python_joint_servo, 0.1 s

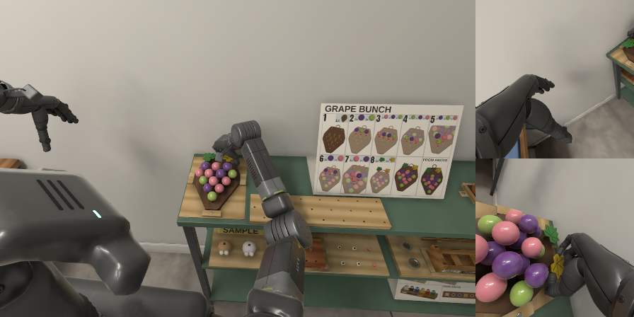R joints 66 12 -36 67 48 -76 -26, 656 -75 36, 14 -9 -99, 60 80 1, 25, tips 15 19 106, 16 74 108, 6 45 63, -10 43 56, -22 41 51. L joints -10 122 37 106 104 -66 36, 466 332 290, 0 0 -100, -100 0 0, 96, tips 15 12 123, 21 -106 124, 4 -106 125, -13 -107 122, -28 -104 102. Torso joints 238. Base. Camera -26 -205 714, 71 10 -70, 11 -99 -2
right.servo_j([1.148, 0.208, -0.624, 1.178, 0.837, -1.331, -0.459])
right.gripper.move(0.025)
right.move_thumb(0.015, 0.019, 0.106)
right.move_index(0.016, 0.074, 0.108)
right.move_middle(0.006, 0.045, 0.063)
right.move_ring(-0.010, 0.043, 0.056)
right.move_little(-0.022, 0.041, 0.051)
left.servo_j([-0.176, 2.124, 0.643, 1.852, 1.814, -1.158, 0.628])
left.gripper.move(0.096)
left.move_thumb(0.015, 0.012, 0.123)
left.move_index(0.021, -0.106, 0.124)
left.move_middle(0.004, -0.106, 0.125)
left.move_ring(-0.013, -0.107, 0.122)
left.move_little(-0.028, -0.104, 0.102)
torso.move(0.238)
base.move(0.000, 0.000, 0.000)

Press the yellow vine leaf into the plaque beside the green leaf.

right.servo_j([1.147, 0.207, -0.624, 1.173, 0.837, -1.326, -0.462])
right.gripper.move(0.026)
right.move_thumb(0.014, 0.018, 0.106)
right.move_index(0.016, 0.075, 0.108)
right.move_middle(0.006, 0.044, 0.063)
right.move_ring(-0.010, 0.043, 0.055)
right.move_little(-0.021, 0.041, 0.052)
left.servo_j([-0.178, 2.126, 0.644, 1.851, 1.815, -1.157, 0.628])
